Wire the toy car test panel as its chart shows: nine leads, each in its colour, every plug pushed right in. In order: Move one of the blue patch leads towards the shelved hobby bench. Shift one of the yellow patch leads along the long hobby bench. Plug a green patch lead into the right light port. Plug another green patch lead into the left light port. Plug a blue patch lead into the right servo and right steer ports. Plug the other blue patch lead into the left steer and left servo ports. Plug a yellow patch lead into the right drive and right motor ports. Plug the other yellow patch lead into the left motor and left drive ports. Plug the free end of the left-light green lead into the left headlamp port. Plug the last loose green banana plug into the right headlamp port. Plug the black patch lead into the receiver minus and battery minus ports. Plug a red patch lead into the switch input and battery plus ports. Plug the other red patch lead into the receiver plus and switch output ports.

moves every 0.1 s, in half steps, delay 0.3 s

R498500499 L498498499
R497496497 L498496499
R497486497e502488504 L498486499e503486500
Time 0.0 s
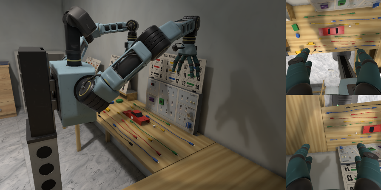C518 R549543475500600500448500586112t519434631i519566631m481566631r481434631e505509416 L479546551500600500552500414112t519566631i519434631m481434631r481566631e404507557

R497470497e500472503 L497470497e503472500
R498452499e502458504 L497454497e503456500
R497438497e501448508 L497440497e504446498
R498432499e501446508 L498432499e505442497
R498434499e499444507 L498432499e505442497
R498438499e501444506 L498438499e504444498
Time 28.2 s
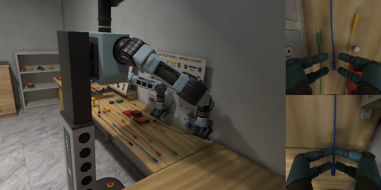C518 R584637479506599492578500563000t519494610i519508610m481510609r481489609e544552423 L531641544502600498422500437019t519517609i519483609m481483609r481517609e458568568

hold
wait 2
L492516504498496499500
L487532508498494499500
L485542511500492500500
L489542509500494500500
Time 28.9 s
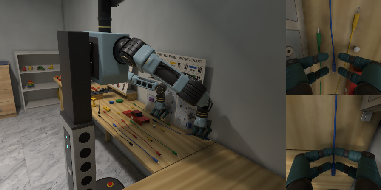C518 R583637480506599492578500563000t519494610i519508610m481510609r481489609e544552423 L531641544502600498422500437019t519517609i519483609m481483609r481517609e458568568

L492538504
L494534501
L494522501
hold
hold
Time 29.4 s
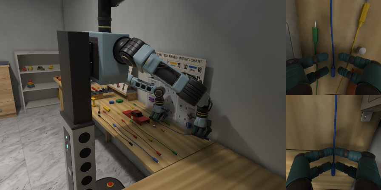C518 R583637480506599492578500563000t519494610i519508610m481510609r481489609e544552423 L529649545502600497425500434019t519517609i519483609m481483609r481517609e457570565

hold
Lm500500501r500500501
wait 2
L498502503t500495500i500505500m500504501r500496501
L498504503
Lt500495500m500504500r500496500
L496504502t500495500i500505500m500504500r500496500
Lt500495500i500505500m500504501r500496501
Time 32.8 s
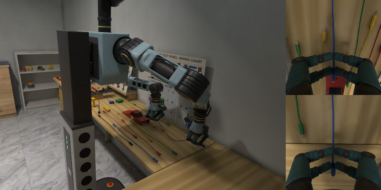C518 R569635457501600500580499561000t519494610i519508610m481510609r481489609e536537400 L520635519502600497421500439000t519506609i519492609m481490609r481509609e455573563

R499558477 L489560502498502499500
R503554490 L491556508e495504494
R503546492 L491546508
R502538494 L491538508500500500500
R501524496 L494524505
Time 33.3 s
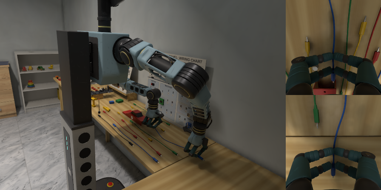C518 R566643446498600503580500559000t519494610i519508610m481510609r481489609e535536398 L517643513502600497420500440000t519506609i519492609m481490609r481509609e454575559

hold
hold
hold
hold
hold
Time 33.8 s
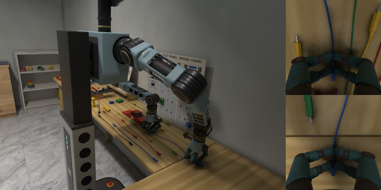C518 R567650445498600503580500559000t519494610i519508610m481510609r481489609e535541400 L516651514502600497419500441000t519506609i519492609m481490609r481509609e453576558

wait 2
Rt500502498i500497498m500499499r500501499 Lt500498499i500503498m500501499r500499499
R497494500t500497499i500501499m500502500r500498500 L497496500t500503499i500498499m500498500r500502500
R497486500t500491499i500507499m500505500r500495500 L497486500t500509499i500493499m500494500r500506500
R496472502t500489499i500509499m500506500r500494500 L497472500t500511500i500491500m500493501r500508501
R493458510500502500500t500491500i500509500 L496452505i500492500m500494500
R489448522500504500500i500505500 L494434515r500504500
R480458545500506500500 L484418538500502500500
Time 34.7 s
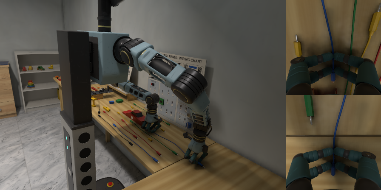C518 R567650445498600503580500559005t519489609i519510609m481513609r481486609e535540400 L516650514502600497419500441005t519511609i519489609m481488609r481512609e453576559

R472472562500508500500 L476414564500504500500
R466488577500510500500 L465430591e462480586
R464494580500510500500 L459452614500504500500
R463498582500510500500e515532531 L454474627502504501500
R464498580500510500500e514536535 L450488632500506503500
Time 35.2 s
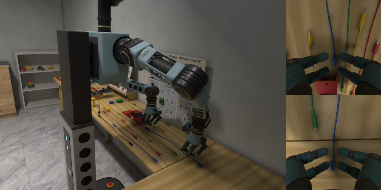C518 R563642452498600503582500557018t519483609i519517609m481517609r481483609e536539400 L513636521503600497419500442018t519517609i519483609m481483609r481517609e449574569

R463498582500510500500 L449496634500506503500
R464498580500510500500 L450498632
R464496580501512498500 L450500632500504500500
R464496580501512498500 L450500632500504500500
R463496582500512500500 L451500635500506500500
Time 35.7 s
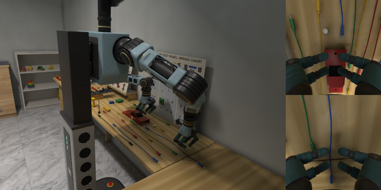C518 R556642468498600503586500551018t519483609i519517609m481517609r481483609e538546406 L504631546502600497417500445018t519517609i519483609m481483609r481517609e435568586

R463498582500510500500 L451500635502506501500
R463498582500510500500 L452500633
R462498579500510500500 L453502629502504501500
R464498580501510498500 L455510619e455462524
R464498580501510498500 L462522603500504500500e467472518
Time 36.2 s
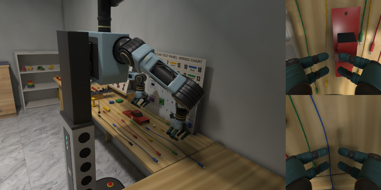C518 R549642485498600503590500544018t519483609i519517609m481517609r481483609e539555416 L495631573502600496415500448018t519517609i519483609m481483609r481517609e420561596

R464498580501510498500 L469536584
R463498577500510500500e500530567 L474544565
R465498578500510500500 L482542549
R465496578500510500500 L485536534
R465498578500510500500 L491524518
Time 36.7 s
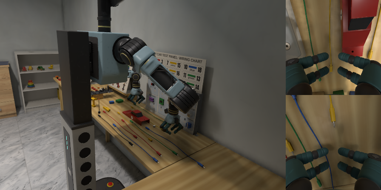C518 R542641501499600503593500537018t519483609i519517609m481517609r481483609e539563428 L487635594502600496414499450018t519517609i519483609m481483609r481517609e413556599

R465498578501510498500
R464498576503510500500
R465498571503510500500
R472496559502508501500
R479498546500506500500
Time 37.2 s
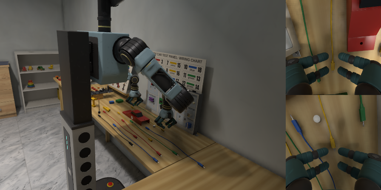C518 R535641517499600503595500530018t519483609i519517609m481517609r481483609e537568443 L485641600501600496414499450018t519517609i519483609m481483609r481517609e413556598

R487498528
hold
R496498502
hold
hold
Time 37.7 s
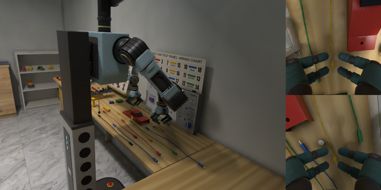C518 R531641528499600503597500526018t519483609i519517609m481517609r481483609e534570451 L485641600502600496414500450018t519517609i519483609m481483609r481517609e413557598

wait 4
R501500496 L501498496
hold
L501498496
hold
hold
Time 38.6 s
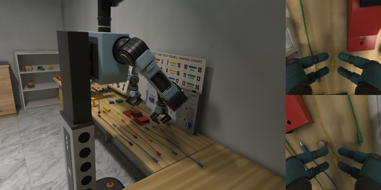C518 R530641528499600503597500526018t519483609i519517609m481517609r481483609e534570451 L485641600502600496414500450018t519517609i519483609m481483609r481517609e413557598

R498500496500488500500
R496500495500472500500
R495498494500452500500
R494498491500436500500e517484500
R493498490502432501500e518482499
R495500489502438501500
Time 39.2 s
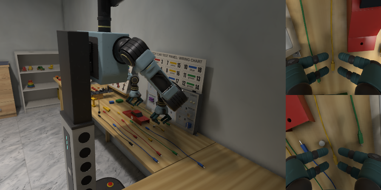C518 R530641527499600503594500534018t519483609i519517609m481517609r481483609e535569451 L485641600502600496414500450018t519517609i519483609m481483609r481517609e413557598

R494500491500450500500
R498500493500464500500
R496498495500478500500
R498498496
hold
